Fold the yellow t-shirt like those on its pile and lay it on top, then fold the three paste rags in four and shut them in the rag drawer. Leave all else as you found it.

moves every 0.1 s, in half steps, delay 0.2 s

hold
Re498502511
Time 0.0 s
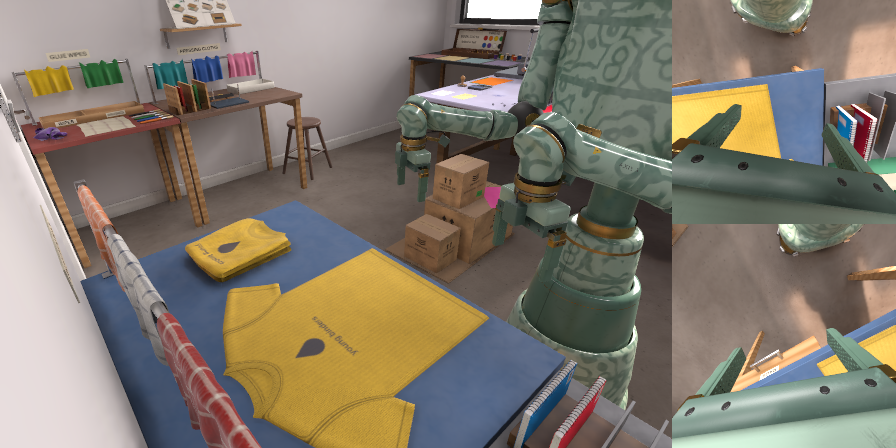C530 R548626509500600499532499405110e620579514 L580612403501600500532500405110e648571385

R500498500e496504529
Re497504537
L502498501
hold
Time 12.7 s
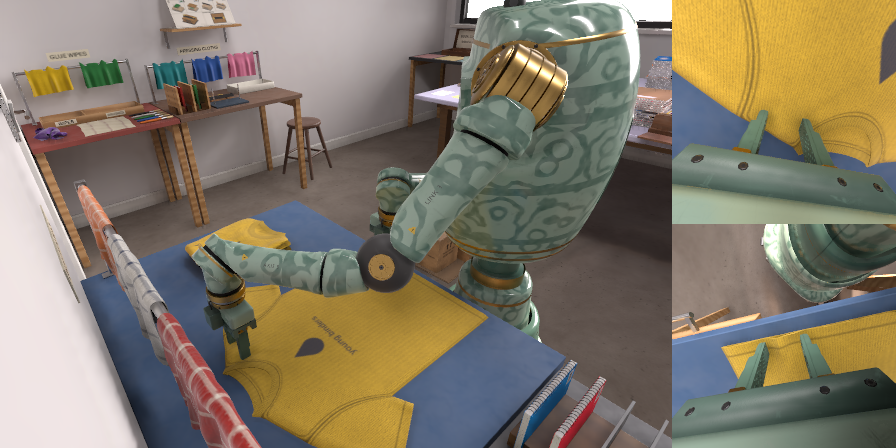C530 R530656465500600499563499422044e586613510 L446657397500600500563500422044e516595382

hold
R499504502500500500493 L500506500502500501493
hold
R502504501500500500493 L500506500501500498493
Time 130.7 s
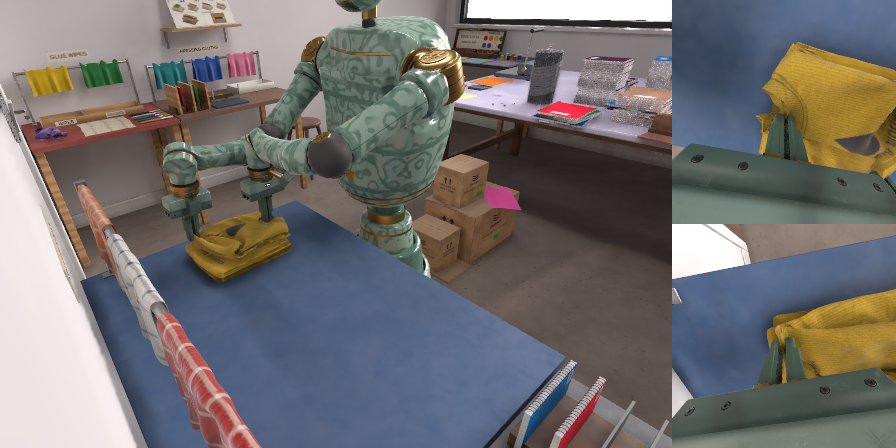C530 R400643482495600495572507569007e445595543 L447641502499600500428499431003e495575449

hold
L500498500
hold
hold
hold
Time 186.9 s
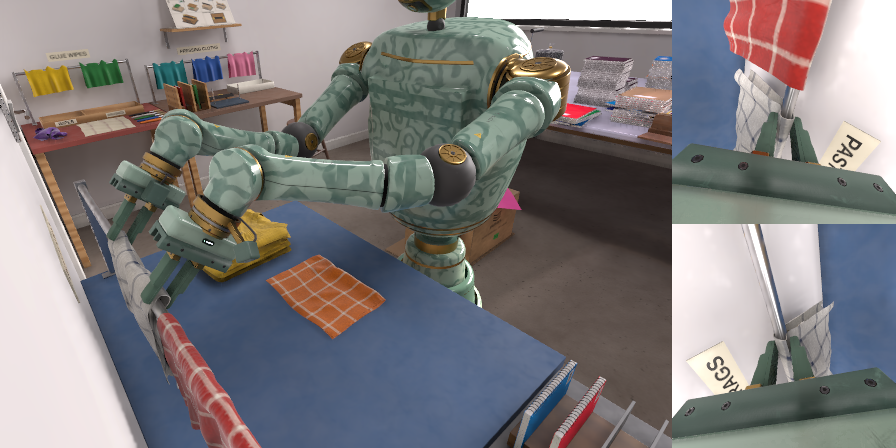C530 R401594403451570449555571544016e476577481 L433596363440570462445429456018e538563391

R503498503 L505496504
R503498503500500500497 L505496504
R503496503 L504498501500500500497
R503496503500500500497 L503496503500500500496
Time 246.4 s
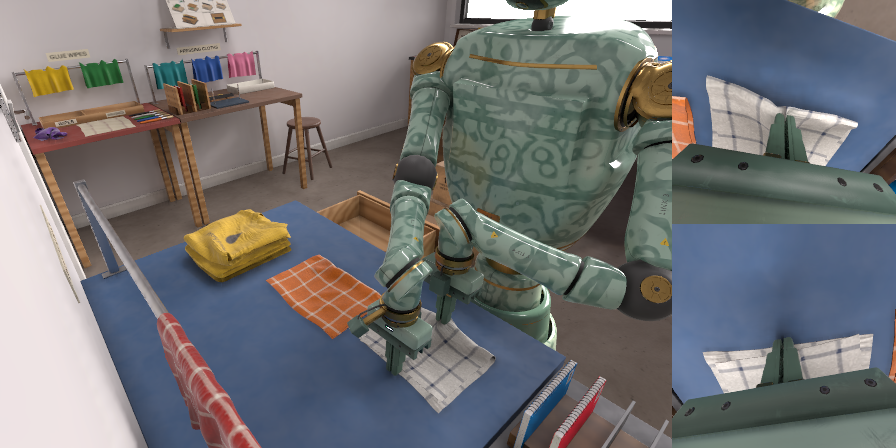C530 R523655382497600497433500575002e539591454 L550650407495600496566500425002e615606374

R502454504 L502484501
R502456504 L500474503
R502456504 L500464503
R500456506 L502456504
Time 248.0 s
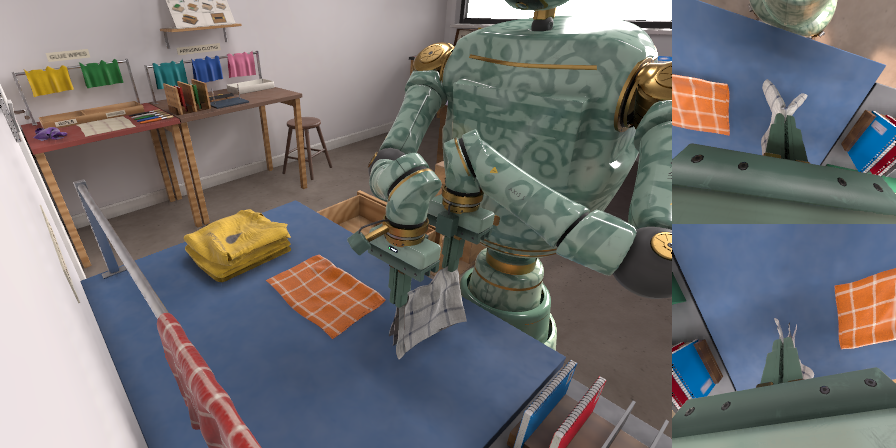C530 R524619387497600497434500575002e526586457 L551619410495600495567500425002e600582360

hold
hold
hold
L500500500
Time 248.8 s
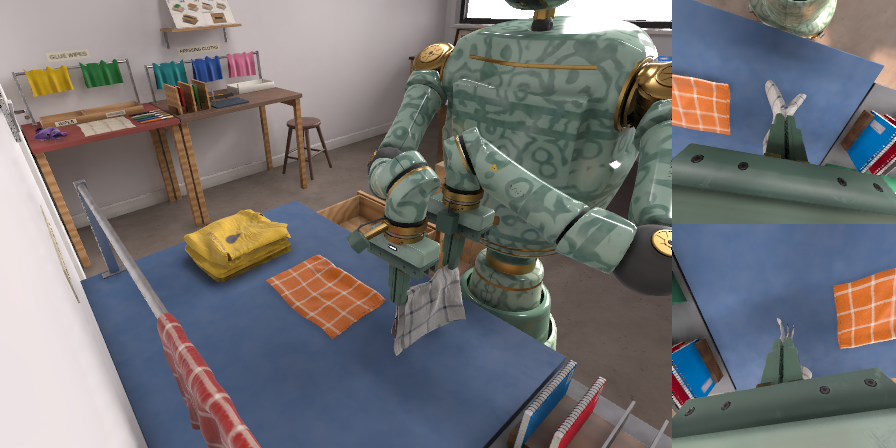C530 R524619387497600497434500575002e526586457 L551619410495600495566500425002e600581360

hold
hold
R502498501
hold
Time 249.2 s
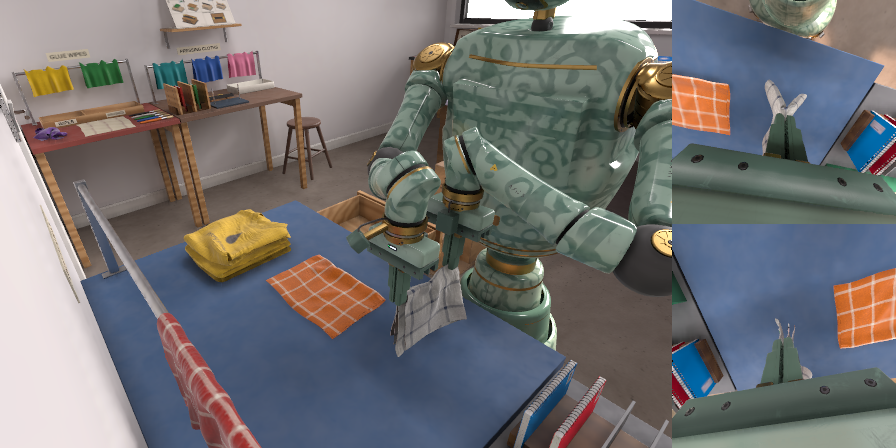C530 R524619387497600497434500575002e526586457 L551619410495600495566500425002e600581360

hold
hold
hold
hold
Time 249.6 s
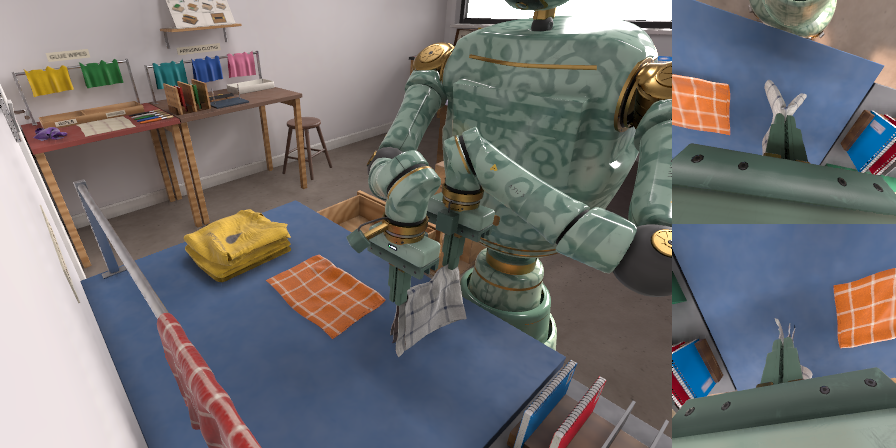C530 R524619387497600497434500575002e526586457 L551619410495600495566500425002e600581360

hold
hold
B500500497
B499498489
B498497478
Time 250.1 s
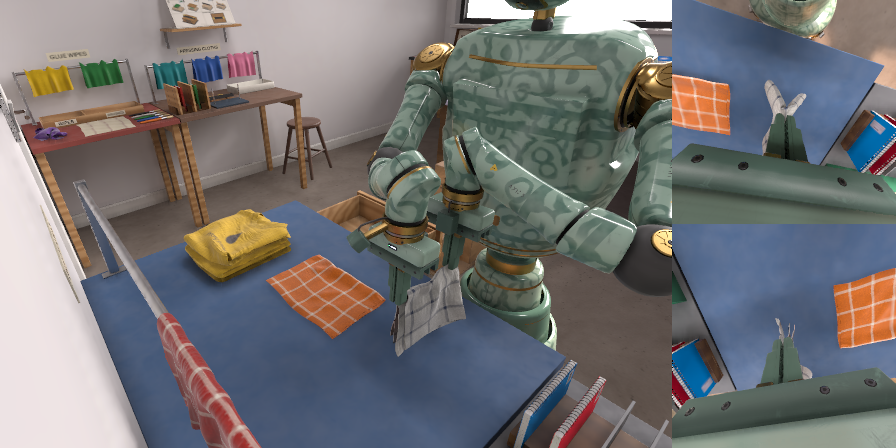C530 R524619387497600497434500575002e526586457 L551619410495600495566500425002e600581360

B498496467
B497494457
B496493448
B495492440
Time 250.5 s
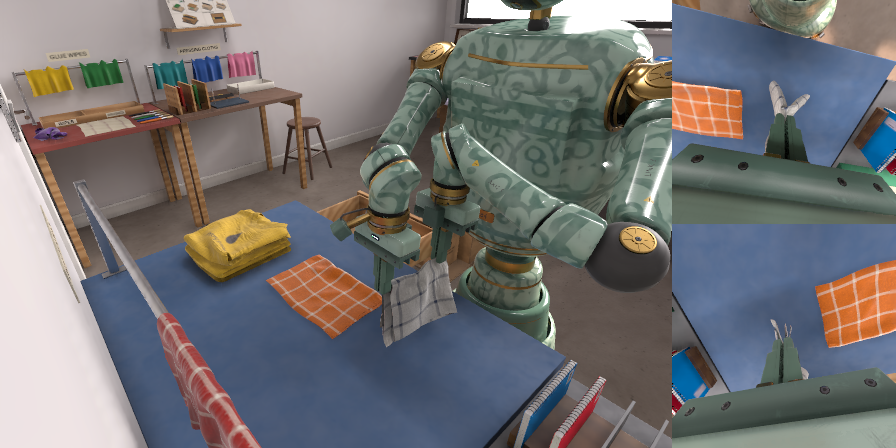C530 R515619398497600498442500581002e524586468 L544619419495600496559500419002e588581364

B495491434
B495490428
B494490425
B494490424
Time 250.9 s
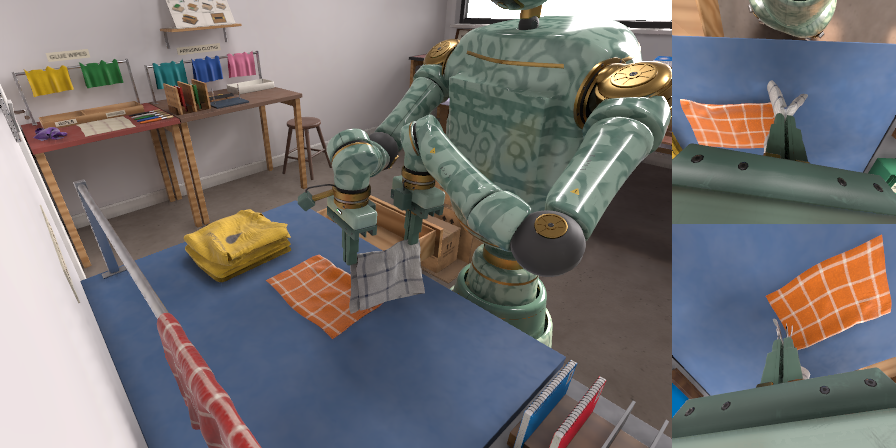C530 R500619424496600498459500591002e523586491 L533619438494600497541500409002e565581376

B494490422
B494490424
B494490428
B495491433
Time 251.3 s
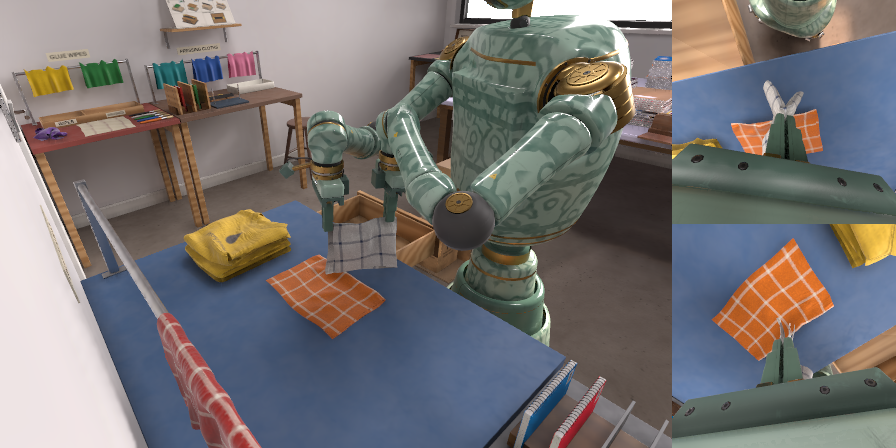C530 R490619461496600499485500599002e528586516 L525619466493600499516500401002e542581395

B495492440
B496493448
B497494457
B498495467
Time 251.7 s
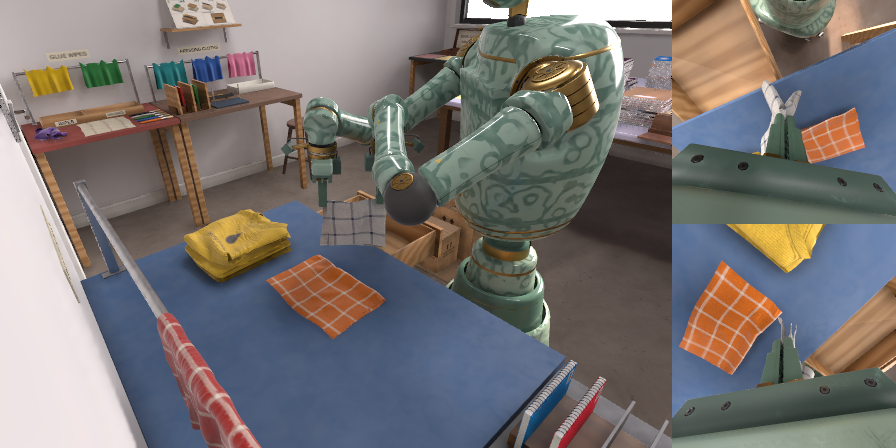C530 R489619484496600500500500600002e537586535 L524619484493600500500500400002e527581414

B498497477
B499498488
hold
hold
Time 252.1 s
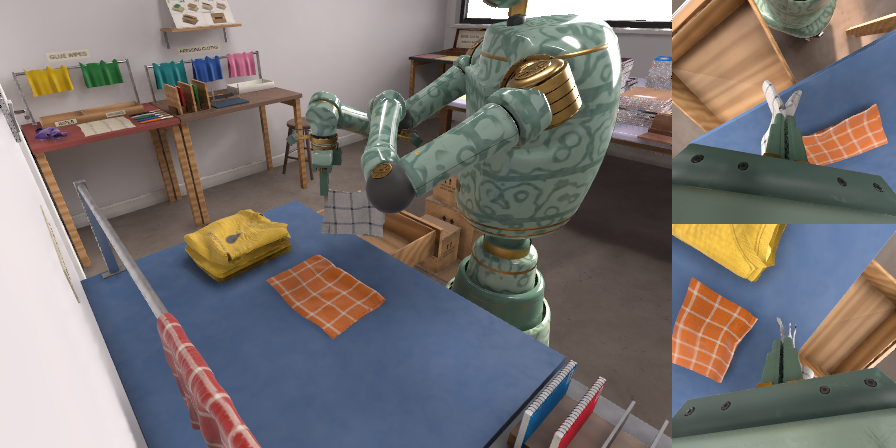C530 R489619495496600500508500600002e541586543 L524619492493600500492500400002e522581422

hold
hold
hold
hold
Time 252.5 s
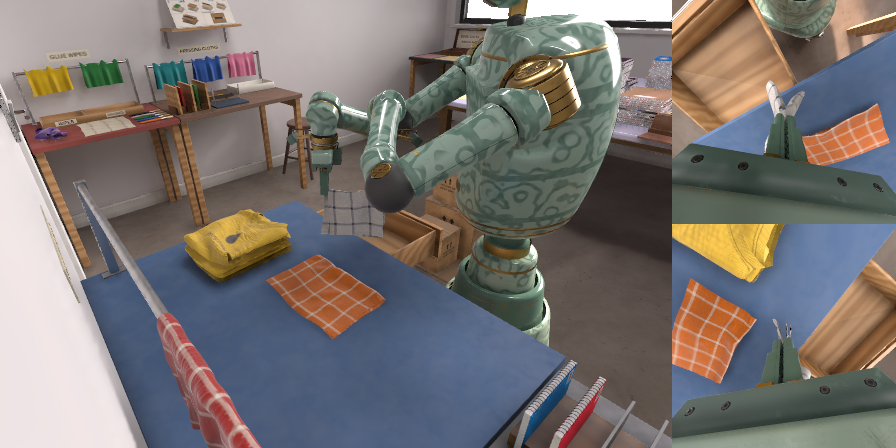C530 R489619495496600500508500600002e541586543 L524619492493600500492500400002e522581422

hold
hold
hold
hold
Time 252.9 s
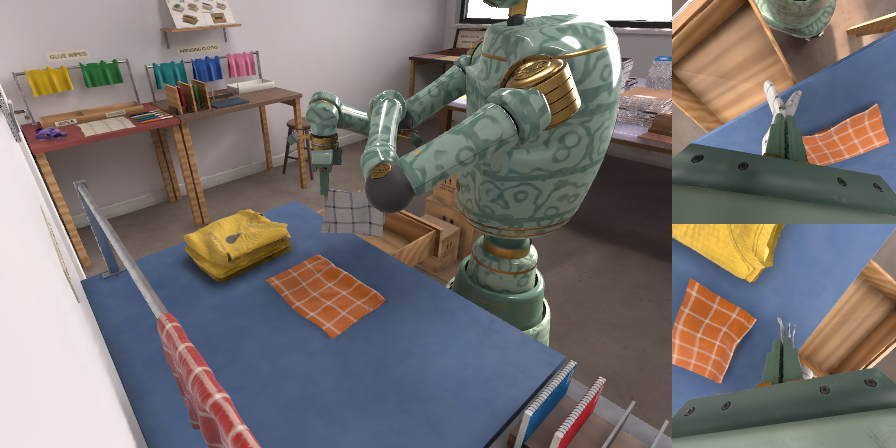C530 R489619495496600500508500600002e541586543 L524619492493600500492500400002e522581422

hold
hold
hold
hold
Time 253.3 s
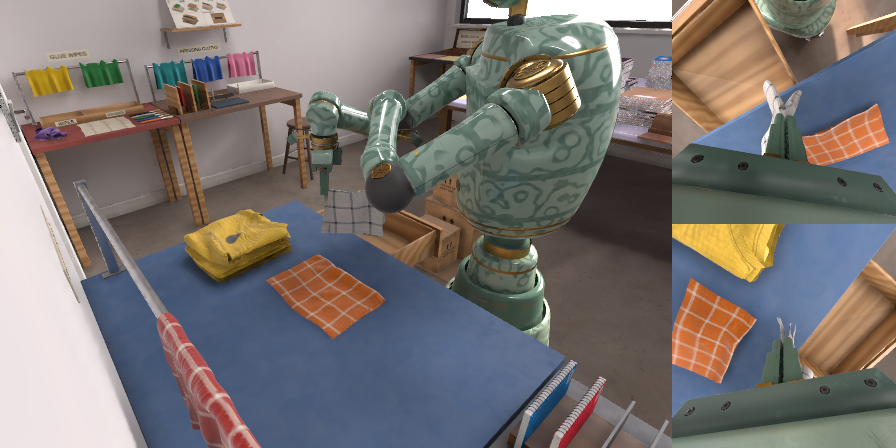C530 R489619495496600500508500600002e541586543 L524619492493600500492500400002e522581422

hold
R514498539499512502500 L503500518499512502500
R528498577495526503500 L505500536495526503500
R535502591493530502500 L506498545493530505500e484482549
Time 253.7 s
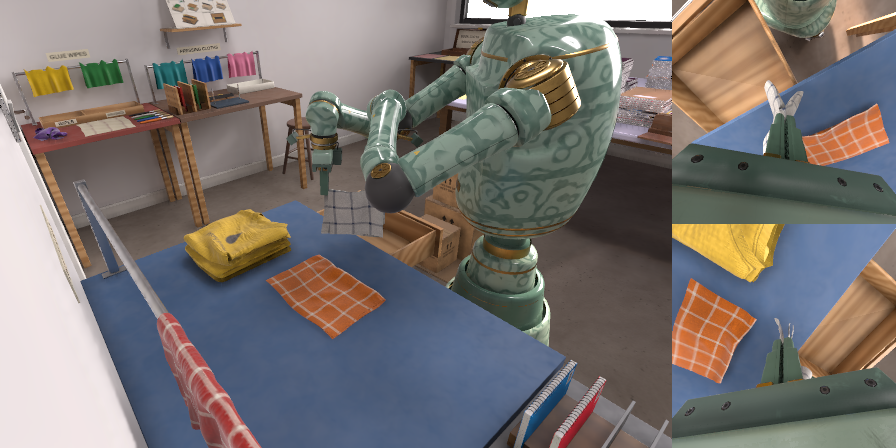C530 R490619498495600500512500599002e541588547 L524619493493600501489500401002e522582424

R533502587494530500500 L506500542495528503500e488482545
R530502579496530502500 L504500535495528503500e494496543
R529502576496530502500 L504500532495530503500
R528502572495530503500 L505502534495530503500
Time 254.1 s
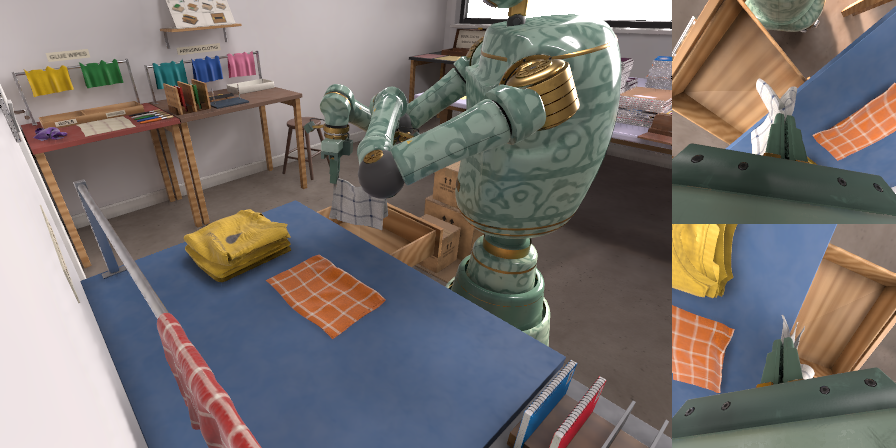C530 R497619517492600496534506594002e547596565 L525619502490599497467494406002e520579434

R524502566495530503500 L505502531495528503500
R522504557496528502500 L505504525495528503500
R519506551496528502500 L504504522495530503500e499492526
R516506543493530502500 L504504520496530505500
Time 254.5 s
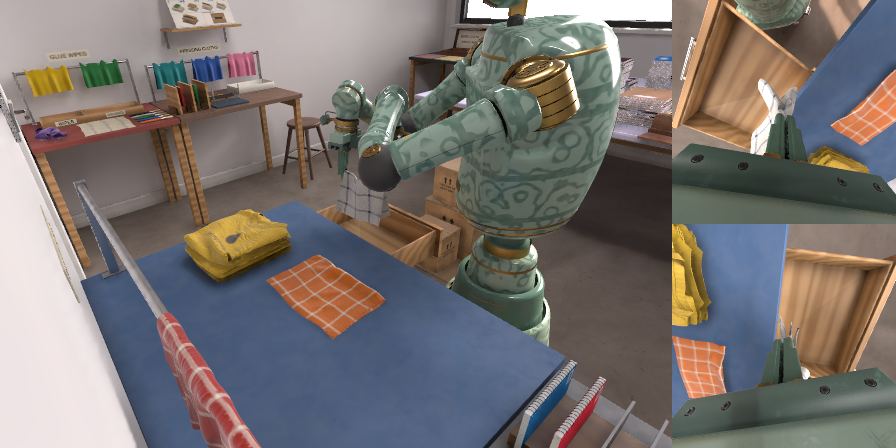C530 R502620532489599494553511584002e555601577 L526620509487599495447489416002e520580442

R514506536493530502500 L504504517495528503500
R510506525496530502500 L504506511495528503500
R507508514496528505500 L505508507496528505500
R505514507496516505500 L503514503496518507500e502500507
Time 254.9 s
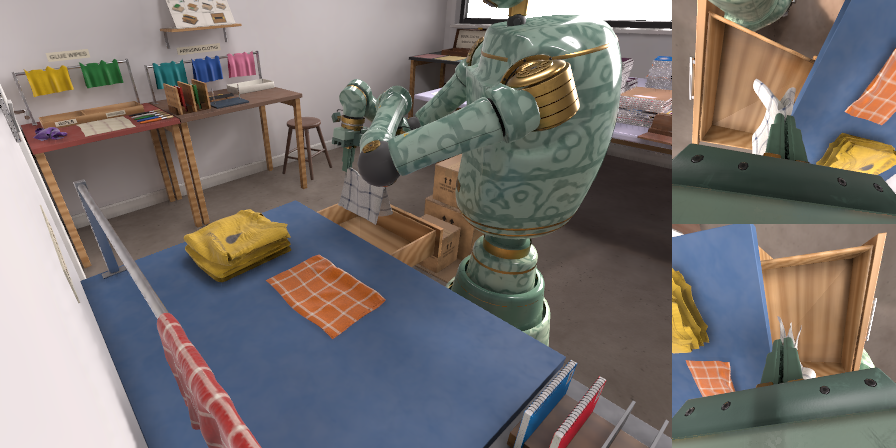C530 R505621540486599492571516569002e561606581 L527621513483598494430484431002e520579447

R503524503496506505500 L502524501495506512500e501498508
R502540501495502506500e542536467 L502540501497500513500
R502556501496500507500 L502554501499498513500
R500566500496500507500 L501566498499500513500
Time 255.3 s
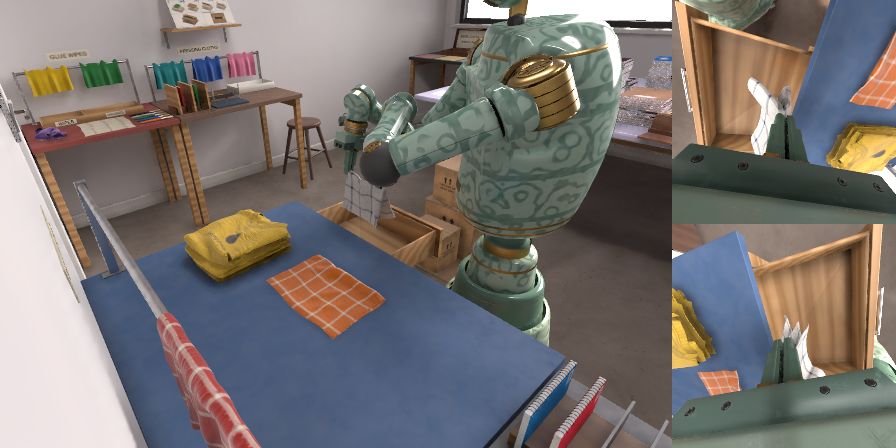C530 R506629541481598489575522562002e569612576 L527629514474596492426476437002e522582448

R501576498496500507500 L501576498498500514500
R503584500496500507500 L500582500500500516500
R503580500498500506500 L500578500501500514500
R501550498499500504500 L501548498
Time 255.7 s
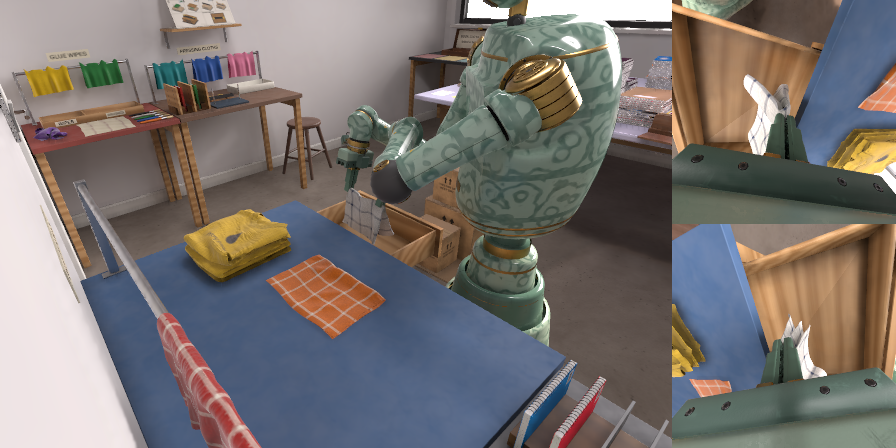C530 R505644541477596486574527561002e582621562 L527644514466594491429468437002e529593448

hold
L500500500500500500500
hold
hold
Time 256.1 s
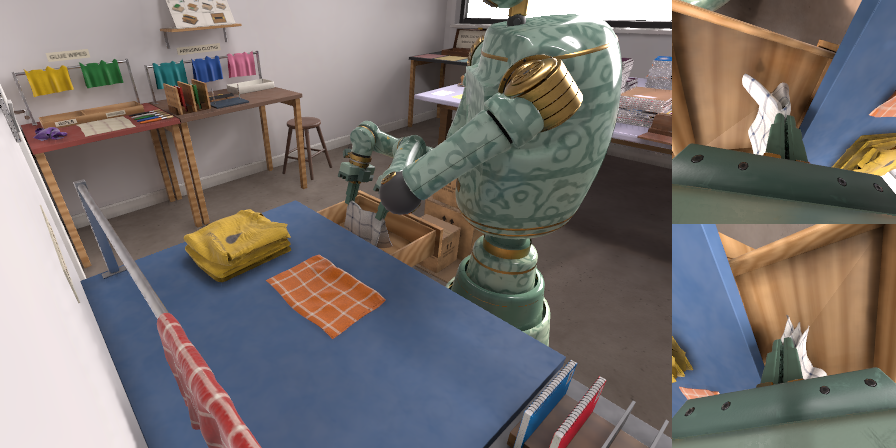C530 R506650540475596485574529561002e586622557 L527650513463592492430466437002e531596447

hold
hold
hold
hold
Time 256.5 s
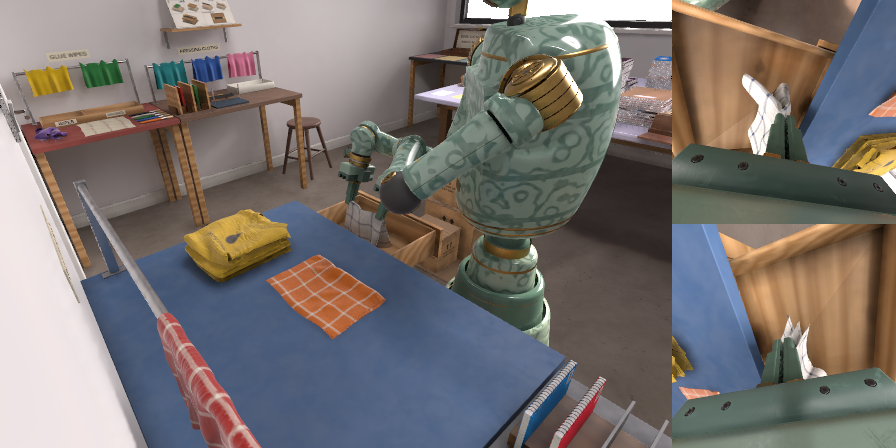C530 R505650540475596485574529561002e586622557 L527650514463592491430466437002e531596448

hold
hold
R488500489497500503500e494498495 L489500491496500505500
R476500479496500505500 L477502480493500508500
R473502476496500505500 L473504479495498509500
